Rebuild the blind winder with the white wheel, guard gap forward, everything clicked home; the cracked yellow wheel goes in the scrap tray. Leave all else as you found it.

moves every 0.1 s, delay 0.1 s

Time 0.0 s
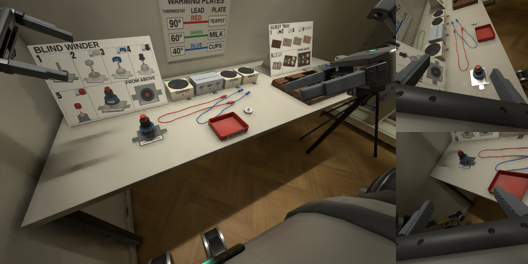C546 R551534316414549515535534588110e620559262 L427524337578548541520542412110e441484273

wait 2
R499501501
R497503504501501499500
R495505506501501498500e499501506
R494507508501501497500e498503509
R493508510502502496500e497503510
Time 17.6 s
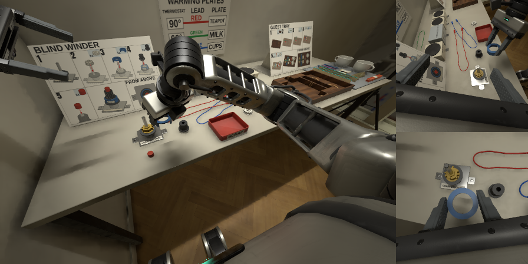C546 R475565330460583540570500571052e557551325 L427524337578548541520542412110e441484273

R514551493
R504552497
R500543499
R500531500
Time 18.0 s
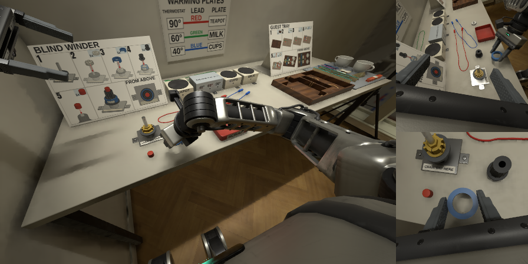C546 R480587326461583539571500571052e569562319 L427524337578548541520542412110e441484273

R501517500
R500507500500501500526
R500502500
R500500500500500500500
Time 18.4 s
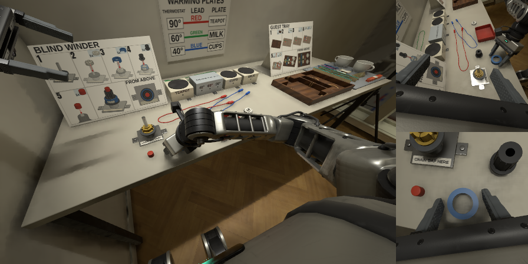C546 R480593327461583540571500570078e571565317 L427524337578548541520542412110e441484273

hold
hold
R500500500
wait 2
R500487500
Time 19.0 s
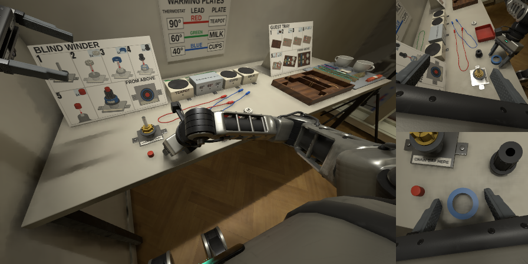C546 R480593327461583540571500570078e571565317 L427524337578548541520542412110e441484273

R500472499
R499459499
R497452501
R488454506500499500500
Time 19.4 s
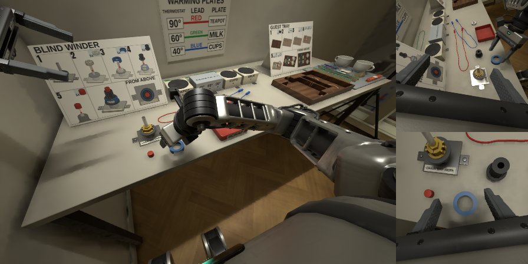C546 R480580326461583540571500570078e568561320 L427524337578548541520542412110e441484273

R476462513500498500488
R465476520500498500500
R458489523500497500500
R458498523500497500500
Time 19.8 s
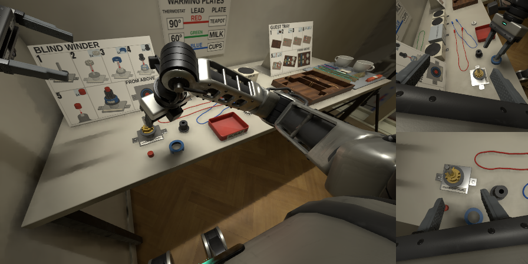C546 R469566333460583539569500572066e556553325 L427524337578548541520542412110e441484273

R462504521500497500500
R472514517
R481524512501499501500
R490534506
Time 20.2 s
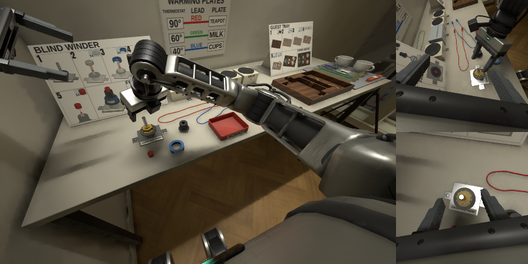C546 R454569341459584537567500574066e544551325 L427524337578548541520542412110e442484273

R497538503
R500531501
R500520500
R500510500
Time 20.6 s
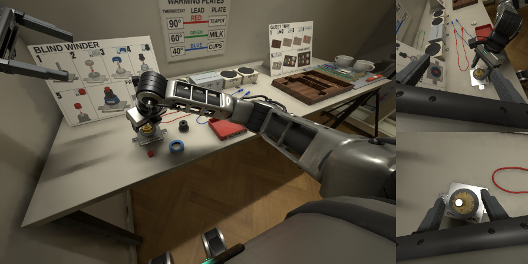C546 R453583342459583537566500575066e544557323 L427524337578548541520542412110e441484273

hold
hold
R500500500500500500460
R500500500500500500460
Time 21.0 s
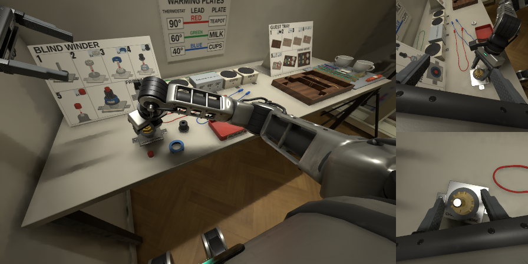C546 R453584342459583537567500575066e545559323 L427524337578548541520542412110e441484273

R500500500500500500460
R500500500500500500490
R500500500500500500490
R500500500500500500490
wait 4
R500485500
R500470500
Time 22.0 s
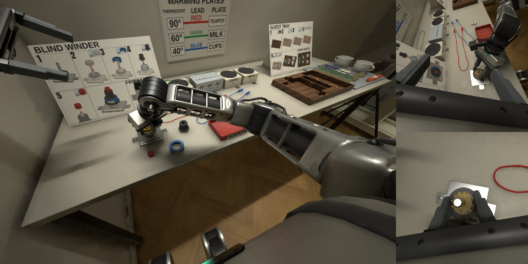C546 R453585342458583537566500575041e545559322 L427524337578548541520542412110e441484273

R500461500
R501461501
R506467502500501500500
R515476503500503500500
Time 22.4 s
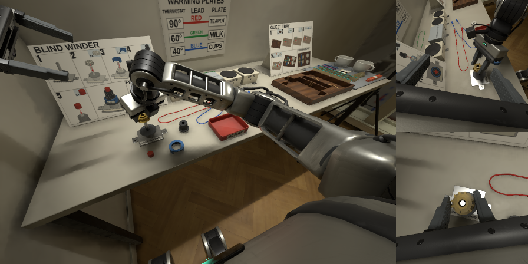C546 R453572342458583537566500575041e542551325 L427524337578548541520542412110e441484273

R527487504500506500500
R537496505500509500500
R545501507500511500500
R550504507500512499500
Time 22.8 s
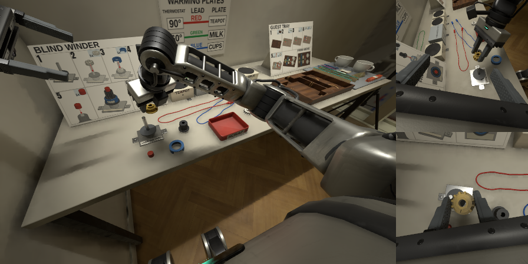C546 R464563344461583541573500569041e550549326 L427524337578548541520542412110e441484273

R552506508500512499500
R552508507499512499500
R552509507499512500500
R552510507500512500500
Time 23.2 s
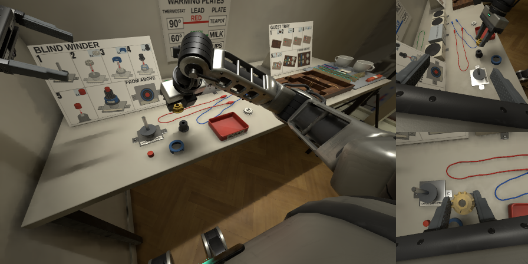C546 R486565347470583547584500555041e567551324 L427524337578548541520542412110e441484273

R551511508500513500500
R551511507500513499500
R551510507500512499500
R550510507500511500500
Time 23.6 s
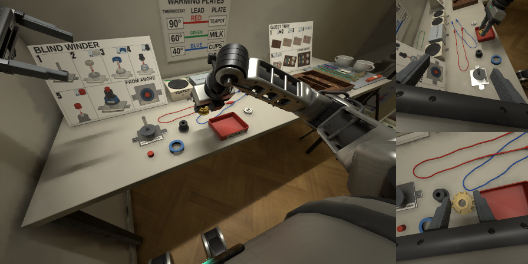C546 R508570350479583552592500538041e586551316 L427524337578548541520542412110e441484273

R544516506500510500500
R536521504500509500500
R522524503500506500500
R511523502
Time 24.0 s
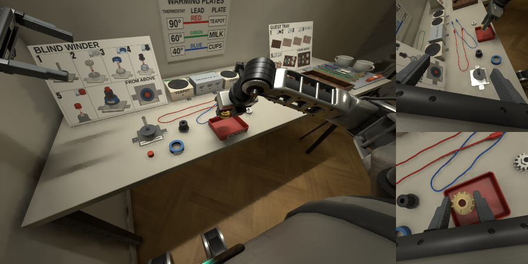C546 R527576352487583555597500524041e602549305 L427524337578548541520542412110e441484273

R504515500
hold
hold
hold
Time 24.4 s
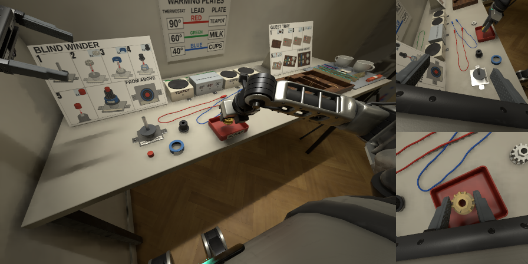C546 R530583352488583555598500521041e605549302 L427524337578548541520542412110e441484273

R501510501
R503520502
R504522502
R502518501
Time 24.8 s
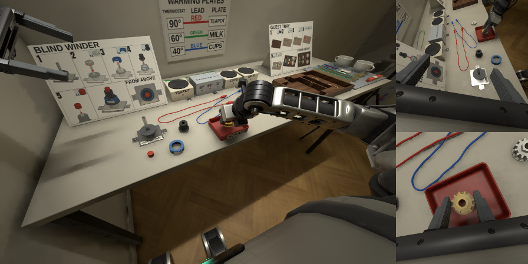C546 R531588353488583555598500521041e606550301 L427524337578548541520542412110e441484273

R501512501
R500506500500500500514
hold
hold
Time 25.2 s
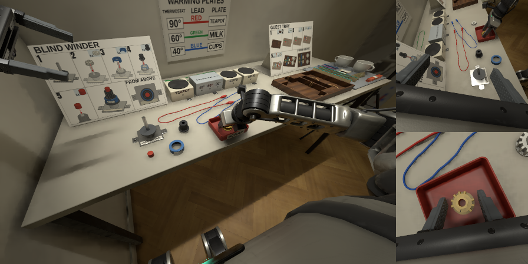C546 R531593353488583555598500521055e606551300 L427524337578548541520542412110e441484273

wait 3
R500487500
R501472500
R506463503500502500500
R512463508500504500511
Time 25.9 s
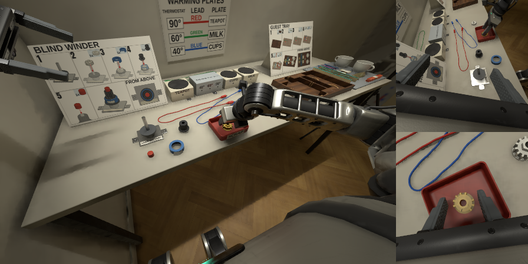C546 R532587353488583555598500521055e606549301 L427524337578548541520542412110e441484273

R522473518500506500500
R532486527500509500500
R538495532501511500500
R539500533501512500500
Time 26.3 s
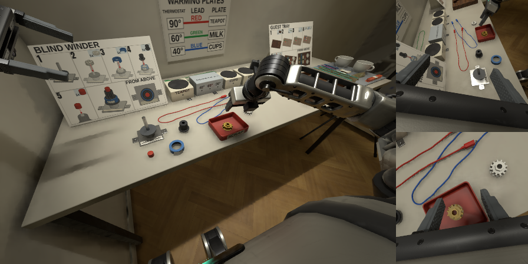C546 R541575360493583556599500512066e609544300 L427524337578548541520542412110e441484273

R537509531501511500500
R531517527501509500500
R520523518501506500500
R509524509
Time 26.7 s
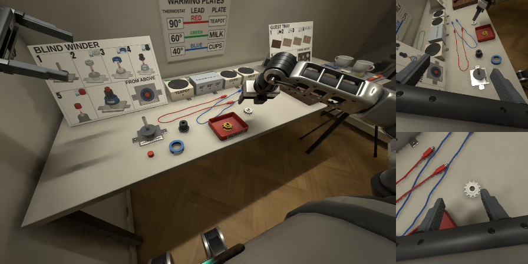C546 R556578374502582557600500496066e611542297 L427524337578548541520542412110e441484273

R502515503
R500505501
hold
hold
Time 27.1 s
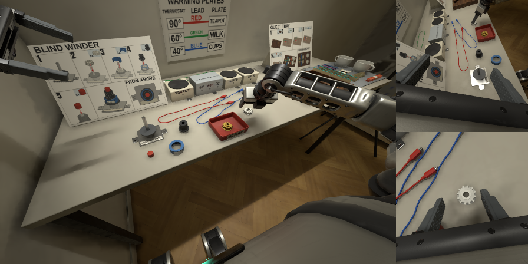C546 R559585376503582557600500494066e611544297 L427524337578548541520542412110e441484273

R502504503500505500500
R505507507500509500500
R506510509500510500500
R505512509500510500500
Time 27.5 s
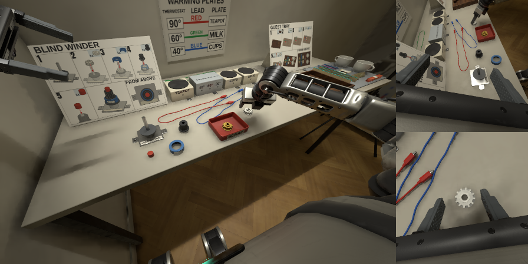C546 R560587378508582557599500486066e609546298 L427524337578548541520542412110e441484273

R503514505
R501514502500502500500
R500509500
hold
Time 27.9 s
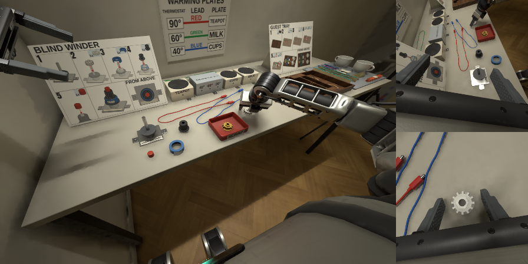C546 R561593380512582556598500478066e607549300 L427524337578548541520542412110e441484273

R500500500
R500500500500500499460
R500500500500500499460
R500500500500500500460
R500500500500500500490
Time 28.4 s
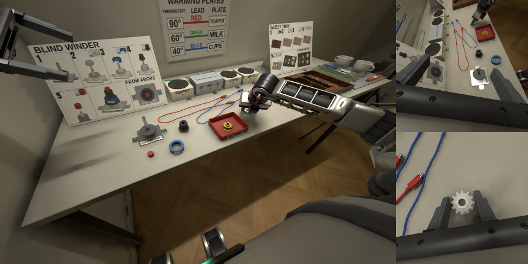C546 R561593380513582556598499478040e607549300 L427524337578548541520542412110e441484273

R500500500500500500490
R500500500500500500490
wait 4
R500485500
R499470500
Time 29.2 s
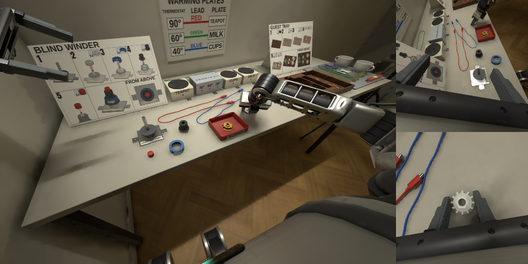C546 R561593380513582556598499478040e607549300 L427524337578548541520542412110e441484273

R493460498500498500500e500488505
R485459495500495500500
R472468491500491500500
R458480487500487500500
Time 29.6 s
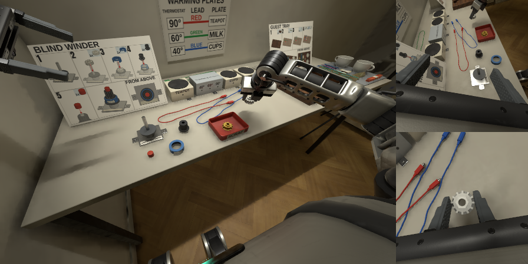C546 R557576378510582557599500483040e606545302 L427524337578548541520542412110e441484273

R450489484500484500500
R447493482500483500500
R446494481500482500500
R445494482500482501500
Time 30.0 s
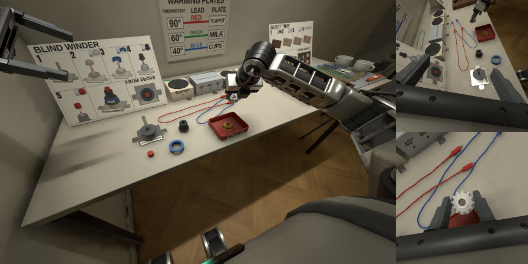C546 R535571371496582558600499507040e600548308 L427523337578548541520542412110e441484273

R445494481500482501500
R445494481499482500500
R446493481500482500500
R446494481500482500500
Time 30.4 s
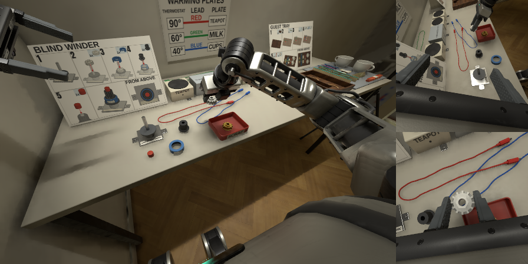C546 R511568363481582554594500534040e588551316 L427523337578548541520542412110e441484273

R446494480500482501500
R446494480500482501500
R446494480500482500500
R446494480500482500500
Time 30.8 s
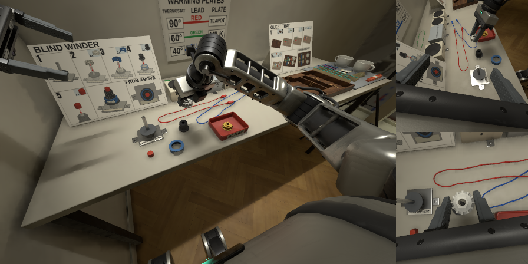C546 R487566355467582547582500558040e572552322 L427523337578548541520542412110e441484273

R446495480500482500500
R447497480500483501500
R451498482500484501500
R458500484500486500500
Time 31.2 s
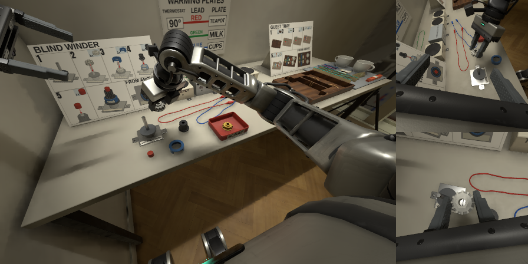C546 R464564346456582537564500577040e555551325 L427524337578548541520542412110e442484273

R471507488500490500500
R483513493500494501500
R493510497
hold
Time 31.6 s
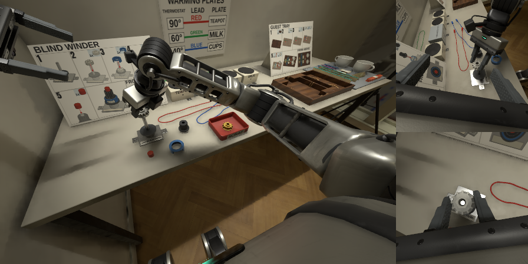C546 R453567342451582531553500585040e545552325 L427523337578548541520542412110e441484273

R500500500500500500500
hold
hold
R501502500
R501505500
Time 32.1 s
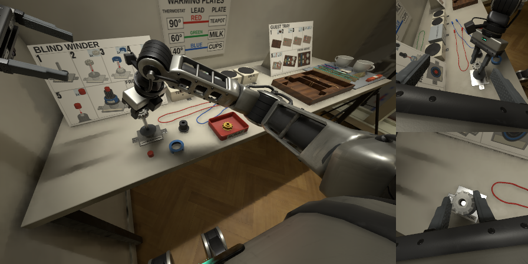C546 R452568342451582530553500585040e545552325 L427523337578548541520542412110e441484272

R500512500
R500518500
R500527501
R500533500
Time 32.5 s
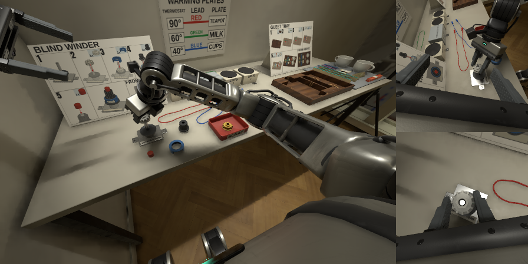C546 R453574342451582530553500585040e546555324 L427523337578548541520542412110e441484273

R500529500
R500519500
R501509500
hold
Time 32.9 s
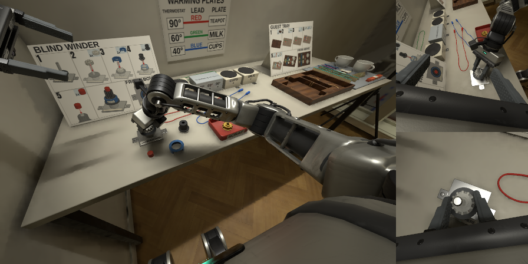C546 R453584342451582530553500585040e548560322 L427523337578548541520542412110e441484273

hold
R500501500500500500526
hold
hold
hold
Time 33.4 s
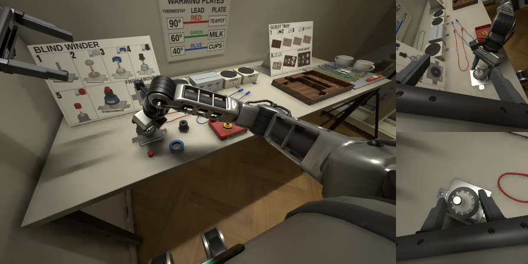C546 R453585342451582531553500585066e549561322 L427524337578548541520542412110e441484273

hold
hold
R501486500
R501472500
R502463499
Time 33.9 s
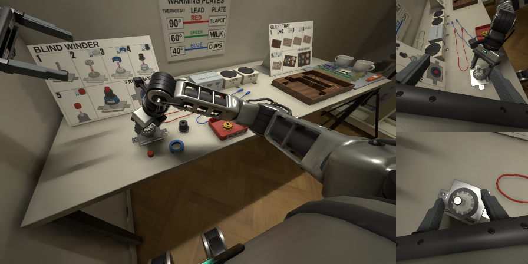C546 R453583342451582531553500585066e549560322 L427524337578548541520542412110e441484272

R504462497500500499512
R513469492499503499500
R524481486499505500500
R535492481500508500500
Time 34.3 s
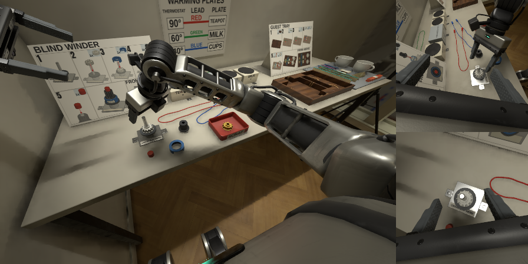C546 R457566339452582532555500583078e548552325 L427524337578548541520542412110e442484273

R542499477499510499500
R544506475499510498500
R543514476499510498500
R533528482499508499500
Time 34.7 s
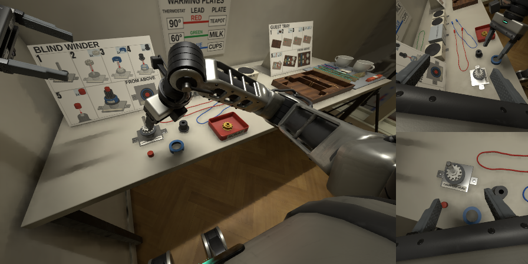C546 R475567329458582538566500575078e559554324 L427523337578548541520542412110e441484273

R520540489499505499500
R509541495
R503531498
R500517500500500500500
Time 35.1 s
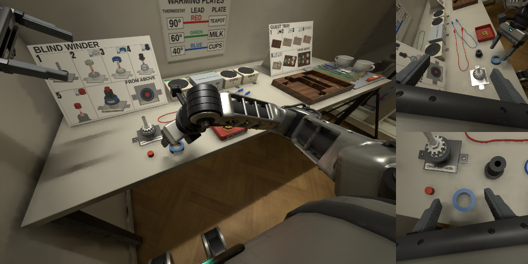C546 R482582325461583539571500571078e569561320 L427523337578548541520542412110e441484272

hold
R500501500
hold
R500502500
R498509502
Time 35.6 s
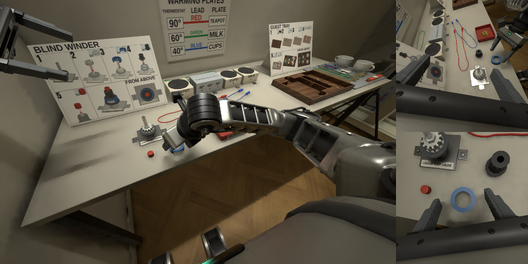C546 R482585325461583539571500571078e570563318 L427523337578548541520542412110e441484273

R496517504
R496519503
R498516501
R500509500
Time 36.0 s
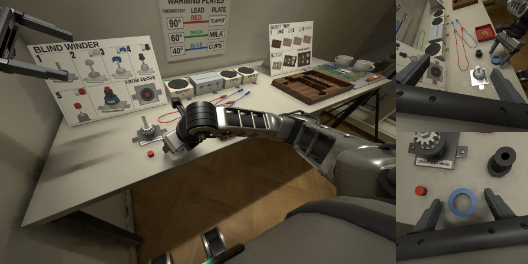C546 R481590326461583539571500570078e571565317 L427524337578548541520542412110e441484272

hold
hold
R500500500500500501460
R500500500500500501460
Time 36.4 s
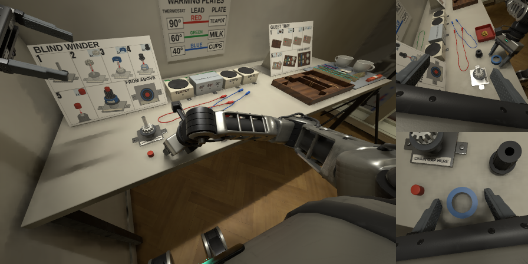C546 R481593326461583539571500571078e571566316 L427523337578548541520542412110e441484273

R500500500500500500460
R500500500500500500490
R500500500500500500490
R500500500500500500490
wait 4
R500487500
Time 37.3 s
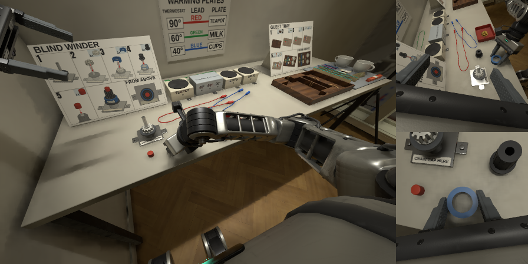C546 R481593326460583539571500571052e571566316 L427523337578548541520542412110e441484273

R500473500
R500461500
R498454501
R491453504
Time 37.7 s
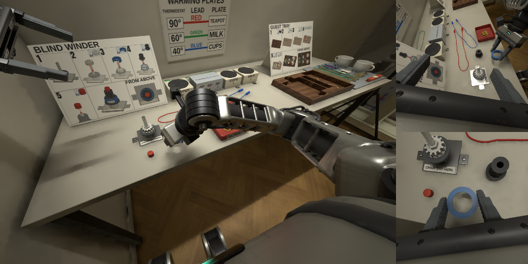C546 R481580326460583539571500571052e569562319 L427523337578548541520542412110e441484273

R483457509
R471470516500498500500
R462484521500497500500
R458494524501497500500
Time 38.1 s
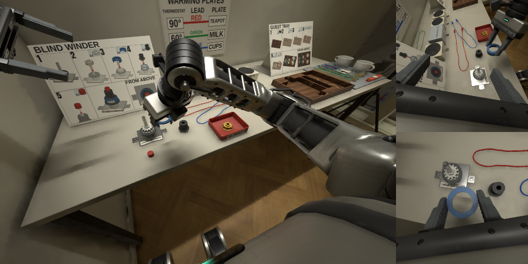C546 R472564332460583538569500572052e557553325 L427523337578548541520542412110e441484273

R458499523501497500500
R465504519501498501500
R475509514501498501500
R486519508
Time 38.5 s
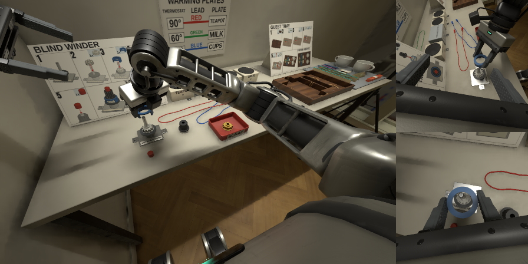C546 R456564340459583537567500574052e544550325 L427524337578548541520542412110e442484272

R495527504
R499528501
R500524500
R500515500
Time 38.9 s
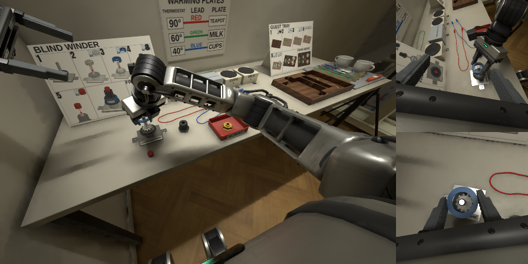C546 R453575342458583537566500575052e543554324 L427523337578548541520542412110e441484272

hold
hold
hold
R500502500
R500505500499500500500
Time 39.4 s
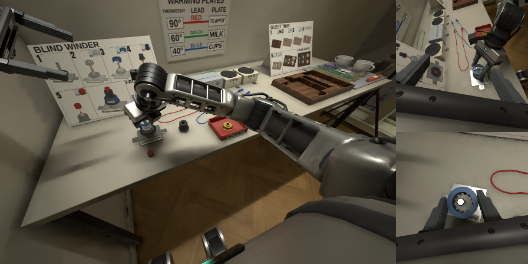C546 R453577342458583537566500575052e544556323 L427523337578548541520542412110e441484273

R500509500
R500512500
R500513500
R500514499
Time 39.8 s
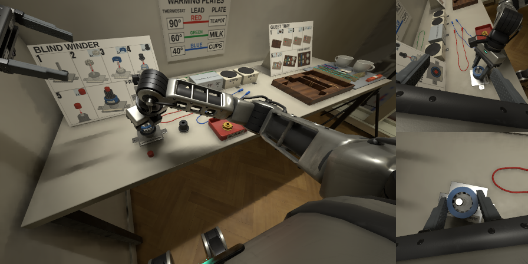C546 R453582342458583537566500575052e544558323 L427523337578548541520542412110e441484273

R500514499
R500512500
R501513500
R501513500
